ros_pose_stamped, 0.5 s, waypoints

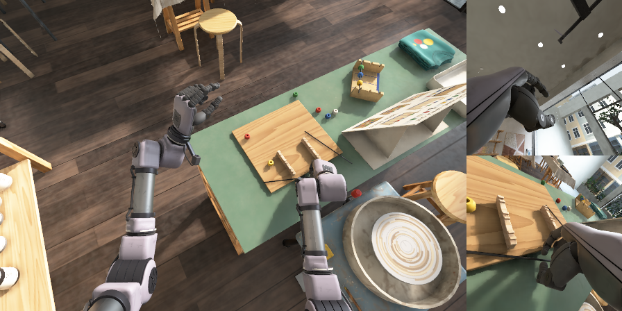R 510 -294 7, -1 0 -100, 94 -33 -1, 5, tips 15 32 108, 22 60 110, 5 44 74, -11 40 66, -27 38 59. L 622 46 344, 65 -76 9, -6 -16 -98, 23, tips 15 -20 124, 23 -73 126, 5 -44 74, -11 -40 66, -27 -38 59. Base. Head 0 65. Camera 221 0 806, 43 0 -90, 0 -100 0
right_pose: {position: {x: 0.5100, y: -0.2938, z: 0.0073}, orientation: {x: -0.815, y: -0.580, z: 0.002, w: 0.002}}
right_gripper: {position: 0.0046}
right_thumb: {thumb_x: 0.0153, thumb_y: 0.0323, thumb_z: 0.1084}
right_index: {index_x: 0.0221, index_y: 0.0601, index_z: 0.1100}
right_middle: {middle_x: 0.0050, middle_y: 0.0436, middle_z: 0.0737}
right_ring: {ring_x: -0.0113, ring_y: 0.0399, ring_z: 0.0662}
right_little: {little_x: -0.0271, little_y: 0.0377, little_z: 0.0592}
left_pose: {position: {x: 0.6217, y: 0.0464, z: 0.3437}, orientation: {x: -0.281, y: 0.614, z: -0.710, w: 0.203}}
left_gripper: {position: 0.0231}
left_thumb: {thumb_x: 0.0146, thumb_y: -0.0200, thumb_z: 0.1242}
left_index: {index_x: 0.0228, index_y: -0.0727, index_z: 0.1257}
left_middle: {middle_x: 0.0050, middle_y: -0.0436, middle_z: 0.0739}
left_ring: {ring_x: -0.0113, ring_y: -0.0401, ring_z: 0.0659}
left_little: {little_x: -0.0271, little_y: -0.0378, little_z: 0.0594}
base: {forward: 0.0000, left: 0.0000, turn_left: 0.000}
head: {pan: 0.000, tilt: 1.128}

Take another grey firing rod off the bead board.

right_gripper: {position: 0.0000}
right_thumb: {thumb_x: 0.0153, thumb_y: 0.0397, thumb_z: 0.1084}
right_index: {index_x: 0.0206, index_y: 0.0498, index_z: 0.1091}
right_middle: {middle_x: 0.0050, middle_y: 0.0436, middle_z: 0.0738}
right_ring: {ring_x: -0.0113, ring_y: 0.0399, ring_z: 0.0663}
right_little: {little_x: -0.0272, little_y: 0.0376, little_z: 0.0590}
left_pose: {position: {x: 0.6217, y: 0.0462, z: 0.3437}, orientation: {x: -0.281, y: 0.614, z: -0.710, w: 0.203}}
left_gripper: {position: 0.0236}
left_thumb: {thumb_x: 0.0145, thumb_y: -0.0202, thumb_z: 0.1242}
left_index: {index_x: 0.0227, index_y: -0.0728, index_z: 0.1257}
left_middle: {middle_x: 0.0050, middle_y: -0.0432, middle_z: 0.0735}
left_ring: {ring_x: -0.0113, ring_y: -0.0401, ring_z: 0.0660}
left_little: {little_x: -0.0273, little_y: -0.0376, little_z: 0.0589}
